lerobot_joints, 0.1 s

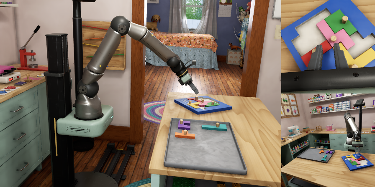R joints 11 24 37 109 -64 24 68, 626 165 83, 63 6 -77, 8 -100 -1, 21. Torso joints 336. Base. Camera 564 -1468 524, -15 95 -28, 99 16 3
{"j1.pos": 10.8, "j2.pos": 23.6, "j3.pos": 36.5, "j4.pos": 108.8, "j5.pos": -64.4, "j6.pos": 24.5, "j7.pos": 67.9, "grip.pos": 19, "t1.pos": 335.8, "forward.pos": 0.0, "left.pos": 0.0, "turn_left.pos": 0.0}

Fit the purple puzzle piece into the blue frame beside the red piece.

{"j1.pos": 17.7, "j2.pos": 20.3, "j3.pos": 37.2, "j4.pos": 112.9, "j5.pos": -60.9, "j6.pos": 20.1, "j7.pos": 62.2, "grip.pos": 37, "t1.pos": 335.7, "forward.pos": 0.0, "left.pos": 0.2, "turn_left.pos": 0.0}
